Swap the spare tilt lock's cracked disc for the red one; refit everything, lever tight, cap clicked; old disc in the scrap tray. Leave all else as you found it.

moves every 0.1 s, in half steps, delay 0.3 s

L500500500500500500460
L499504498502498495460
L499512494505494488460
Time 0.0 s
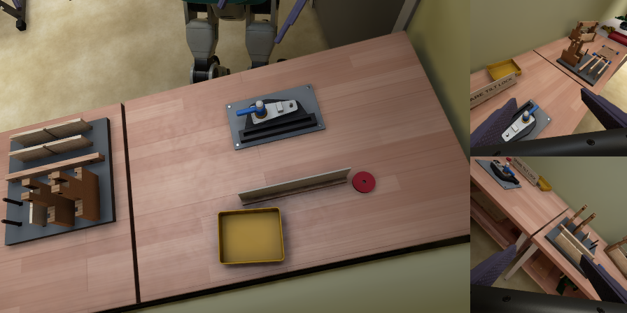C568 R346658431531554422429458443128e333690515 L488639377444559442418471550128e574656427

L497524490510490484500
L497534490514488478460
L497540490516486474468
L498544492517484476500e466466468
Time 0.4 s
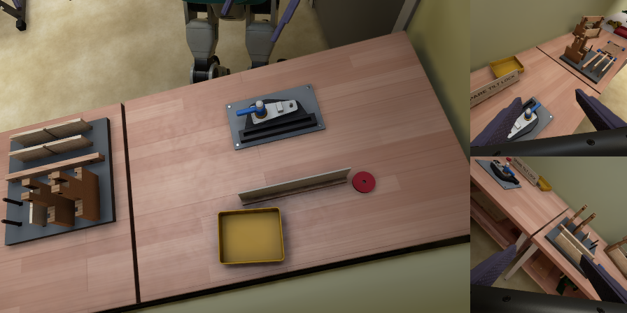C568 R346658431531554422429458443128e333690515 L488641376449564443415474547096e573654425

Re500500500 L501550493517482476500e480462483
L504556496516480479500e483462488
L504564498515478481500e487470491
L505572502516476483500e490474494
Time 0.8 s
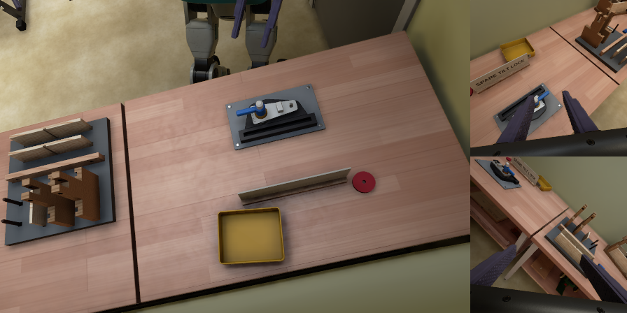C568 R346659431531554422429458443128e333690515 L488650374468578447407485534056e565649417

L507578505518476487500e494480496
L508582507517476489500e495482498
L506570508512478492500e497484499
L504550507507484496500e497494499
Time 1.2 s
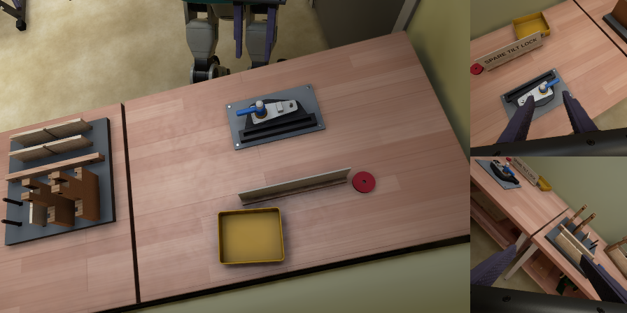C568 R346658431531554422429458443128e333690515 L489665374489588453401496516056e562642415

L503528505504492500500
hold
hold
hold
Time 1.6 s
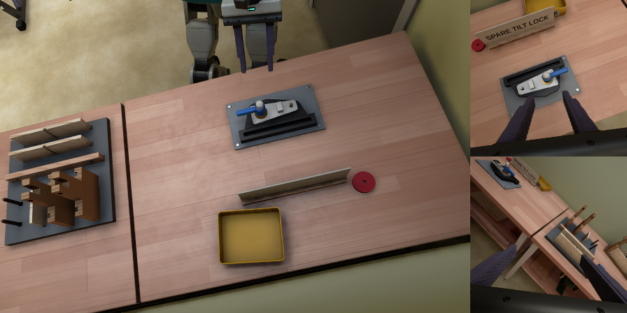C568 R346659431531554422429458443128e333690515 L490678375499592460400500502056e561639414

hold
B505500500
B518500500
B533500500
B540500500
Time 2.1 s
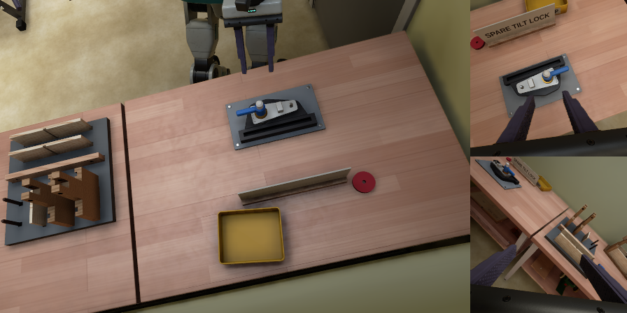C568 R346658431531554422429458443128e333690515 L490679376499592460400500502056e561640414

B535500500
B521500500
hold
hold
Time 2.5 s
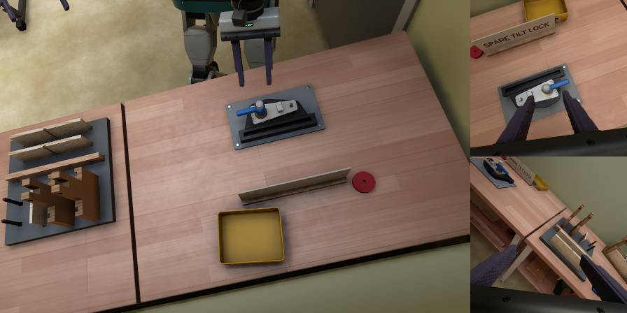C568 R344659419531554422429458443128e331690503 L488679364499592460400500502056e559640403

hold
hold
hold
hold
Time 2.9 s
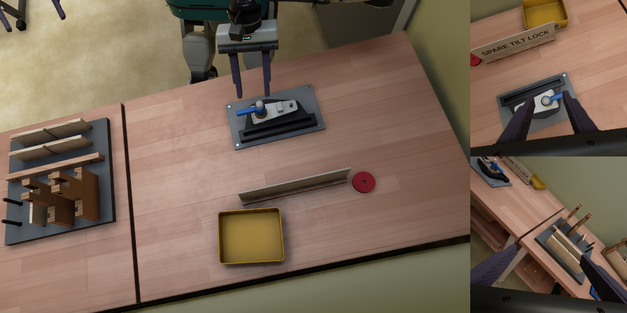C568 R343658414531554422429458443128e330690498 L487679359499592460400500502056e558640397

L504512498498500501481
L507526496497500499500
L512536496497500499500
L512538496496500500500
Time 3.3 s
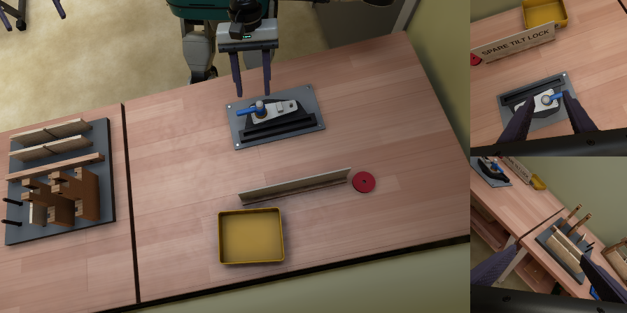C568 R343658415531554422429458443128e330690498 L487679359499592460400500502056e558640398

L507540496
L504542498
L502534499
L502522499
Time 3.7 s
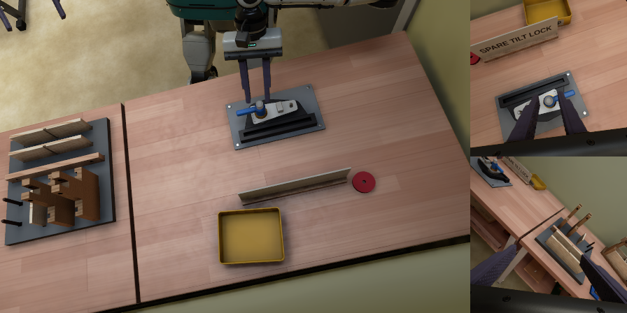C568 R343658414531554422429458443128e330690498 L489687358499591458400500501037e561643399

L500512500
hold
hold
L500500500500500500463
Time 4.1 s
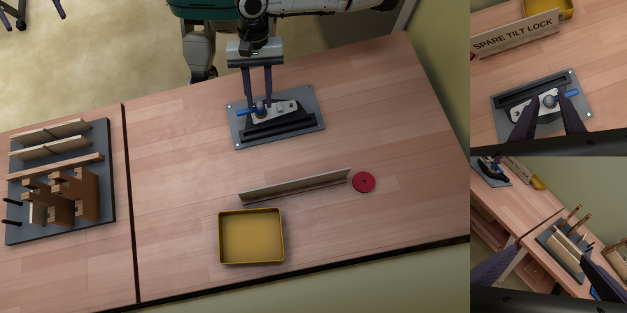C568 R343658414531554422429458443128e330690498 L490693358499591458400500501037e562646400

hold
hold
hold
hold
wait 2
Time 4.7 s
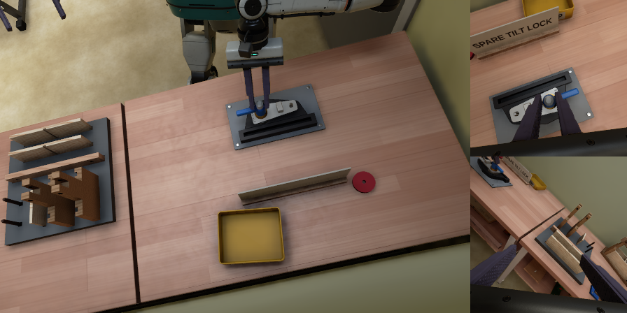C568 R343658414531554422429458443128e330690498 L490693358499591458400500502018e562647400

hold
L500484500
L500468500
L500450500
L497456499
L489470487
L480486474500502500500
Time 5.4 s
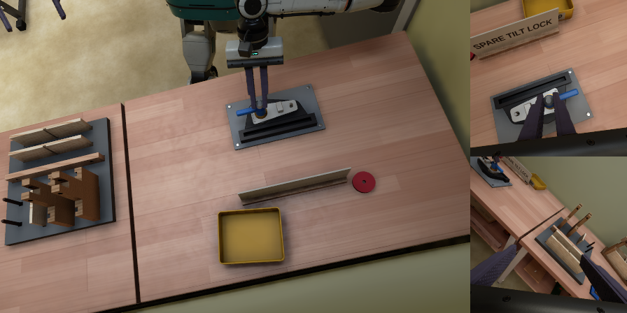C568 R343658414531554422429458443128e330690498 L490691358499591458400500501018e562646400

L465510457
L454534443
L448548434498502501500e453516468
L447550433498504501500e452516470
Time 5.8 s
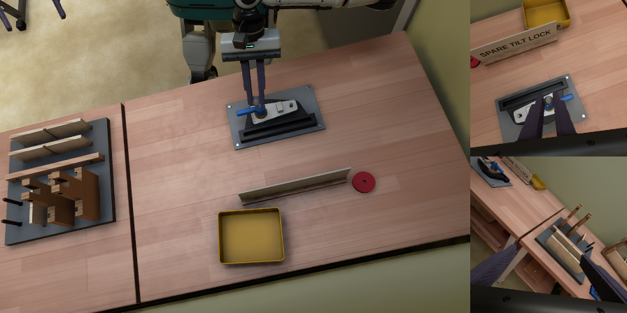C568 R343658414531554422429458443128e330690498 L487684355499591458400500502018e559643398

L447550433498504501500e447518470
L446554431498504501500e444520472
L446552431498504501500
L448552434
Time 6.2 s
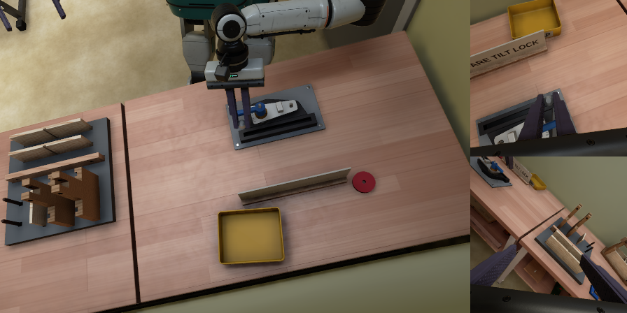C568 R343658414531554422429458443128e330690498 L477692342499591458400500503018e548646391

L456556446498502501500
L469556460
L485546478498502501500
L495530494498502501519
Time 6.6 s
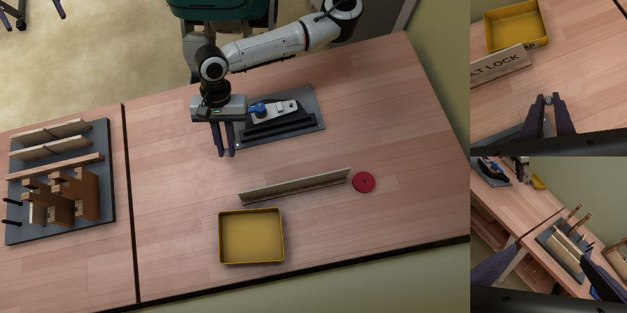C568 R343658414531554422429458443128e330690498 L465704327498591459400500506018e535650385

L500514500
L500504500
hold
hold
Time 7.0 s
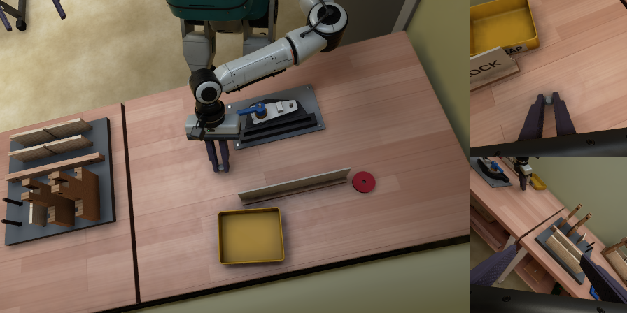C568 R343658414531554422429458443128e330690498 L461714322497591458400500507018e530655384

hold
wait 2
L500482500
L501464502500500500463
L506452513500498500500
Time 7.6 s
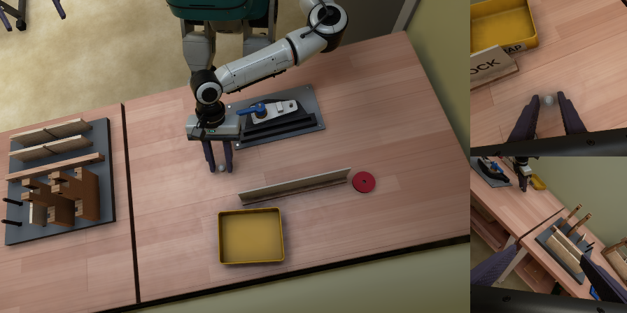C568 R343658414531554422429458443128e330690498 L461714322497591458400500507037e530655384

L514448529
L523446551500496500500
L532450569500494500500
L534456579502492499500
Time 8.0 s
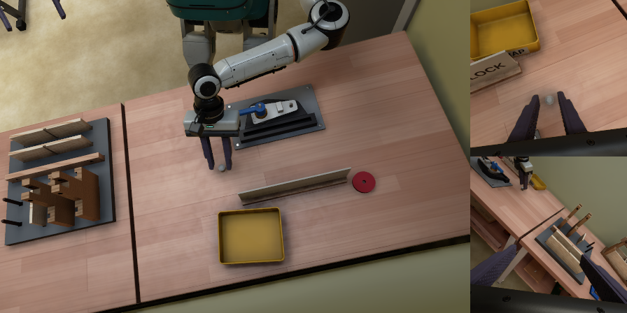C568 R343659414531554422429458443128e330690498 L461708323497591458400500506037e531652384

L536460582502492499500
L536460582502494499500
L538462582502494499500
L538474582502492499500
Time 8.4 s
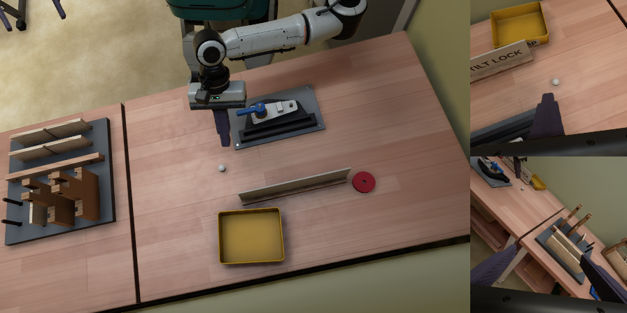C568 R343658414531554422429458443128e330690498 L468697336499590457400500502000e540648386

L534490579502492499500e536488518
L526520561
L516546537
L508552516504498500500
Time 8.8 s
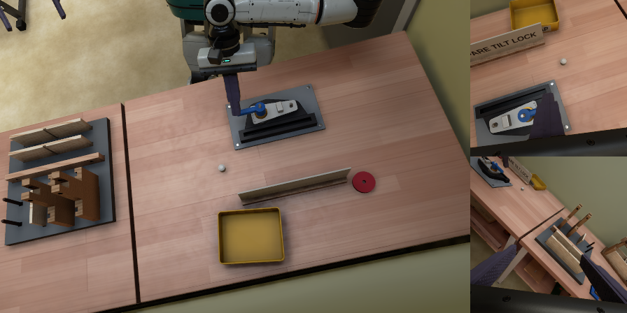C568 R343658414531554422429458443128e330690498 L476689354501590457400500497000e548645390

L502542504
L500522500
L498508501500500500500
hold
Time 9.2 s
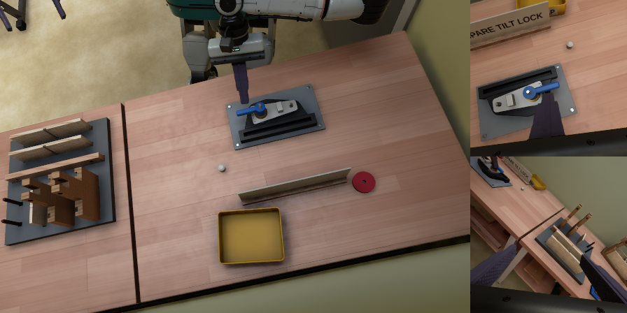C568 R343659414531554422429458443128e330690498 L480696363502591458400500495000e553647393

L500500500
L501500497
L497500490
L494500479
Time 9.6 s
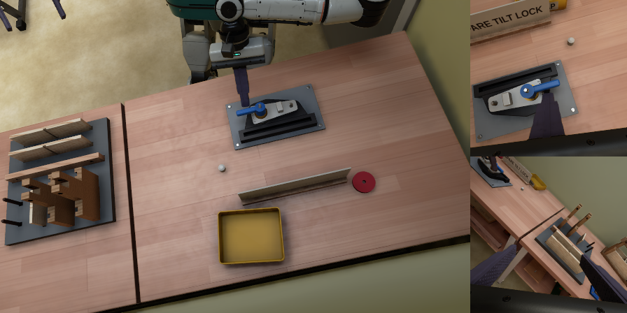C568 R343658414531554422429458443128e330690498 L480699363502591458400500495000e553649393

L496500464
L502500450
L519498444
L538498446
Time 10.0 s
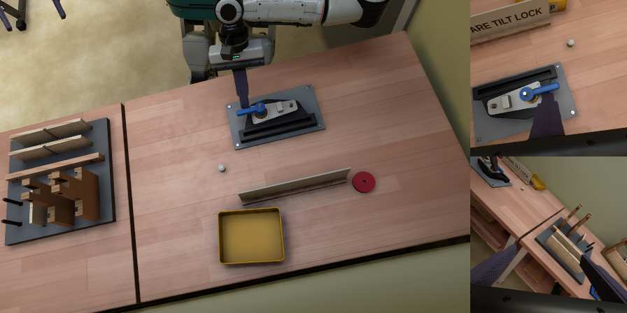C568 R343658414531554422429458443128e330690498 L479699361502591458400500495000e552649393

L561496461
L577496484
L578496517
L563500547
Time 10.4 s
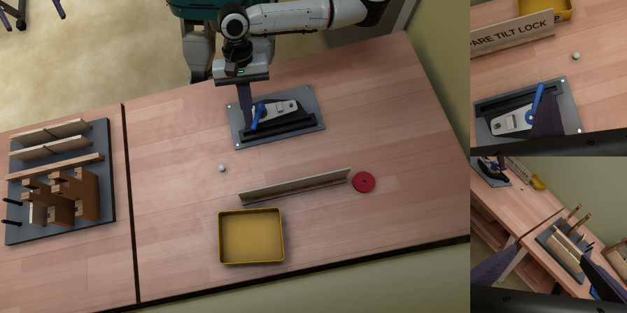C568 R343659414531554422429458443128e330690498 L483699350502591458400500495000e554649394

L538500568
L508500579e523490524
L472502574
L445500556
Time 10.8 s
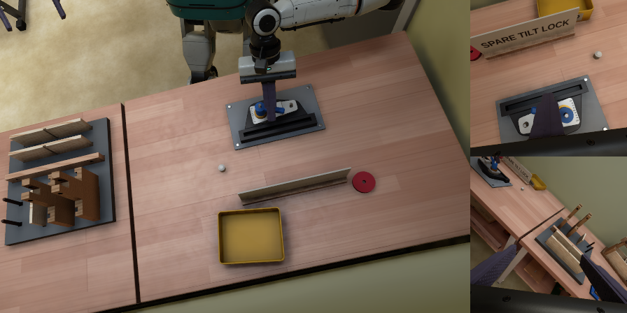C568 R343658414531554422429458443128e330690498 L498698352502591458400500495000e567649405

L427500527
L420500497
L430500463
L448500436
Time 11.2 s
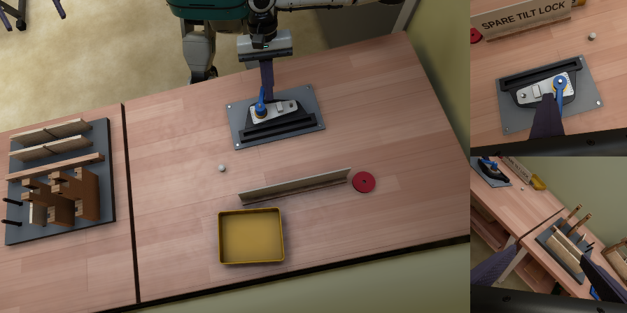C568 R343658414531554422429458443128e330690498 L494698367502591458400500495000e567648405

L483500424
L515500421
L549500436
L570500461e554494538
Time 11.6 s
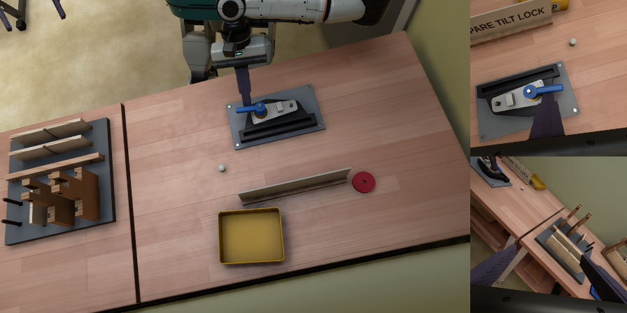C568 R343658414531554422429458443128e330690498 L480698361503591458400500495000e552648393

L580500494
L577500525
L556500555
L530500574
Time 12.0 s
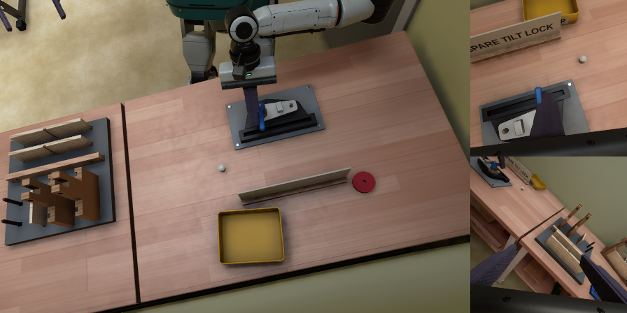C568 R343659414531554422429458443128e330690498 L488698348502591459400500495000e558648397

L494500579
L463500570
L436502547
L422500518
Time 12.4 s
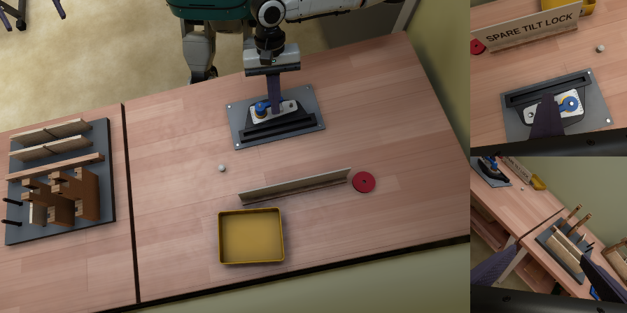C568 R343658414531554422429458443128e330690498 L500698358502591458400500495000e570648408

L423500484e426494436
L435500454e437494453
L462500432e463498474
L492500421
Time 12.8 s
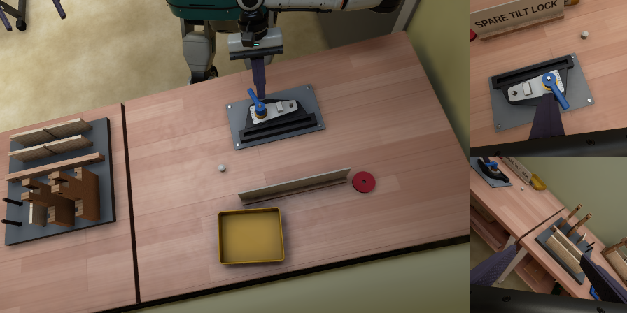C568 R343658414531554422429458443128e330690498 L488698368502591458400500495000e561648399

L528500426
L554500442
L573500473
L580500503
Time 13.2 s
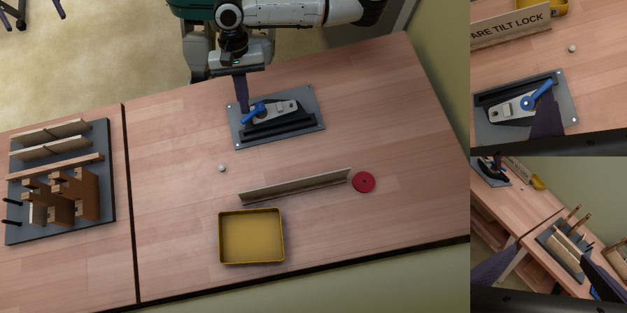C568 R343659414531554422429458443128e330690498 L480698355503591458400500495000e552648393

L571500536
L549500563
L516500577
L485502579
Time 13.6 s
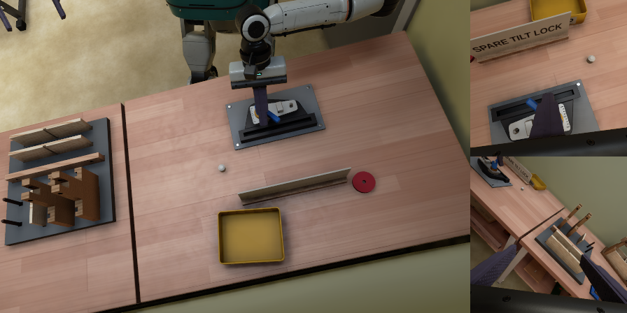C568 R343659414531554422429458443128e330690498 L494698349502591458400500495000e563649401

L455502562e473492469
L431500541e445492442
L420500506e426494432
L423500475
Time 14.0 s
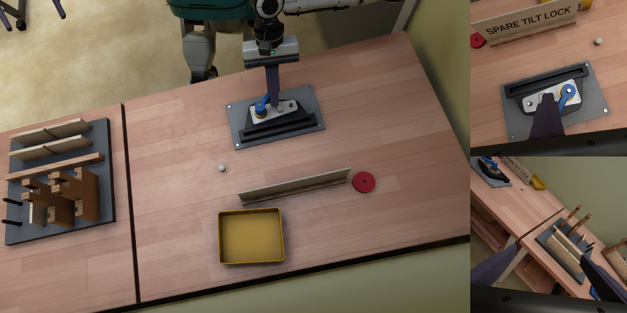C568 R343658414531554422429458443128e330690498 L499698363502590457400500495000e570649408

L444500445
L468500426
L498500428
L519500439
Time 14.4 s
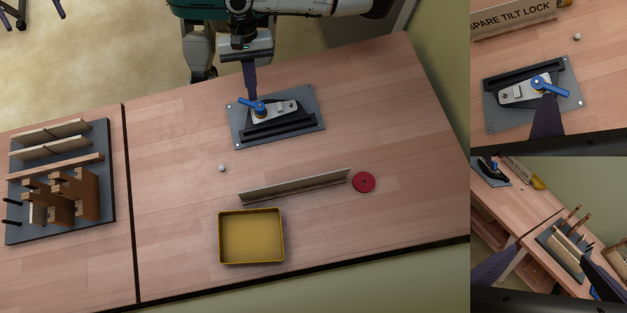C568 R343658414531554422429458443128e330690498 L483698366502591458400500495000e556647395

L528500457
L526500476
L517500489
hold
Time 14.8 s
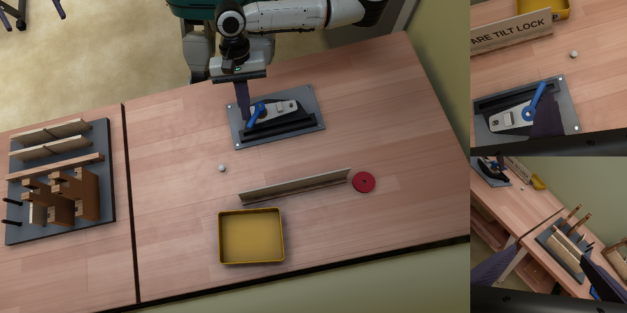C568 R343659414531554422429458443128e330690498 L481698351502591459400500495000e552648393

hold
hold
hold
L500484500
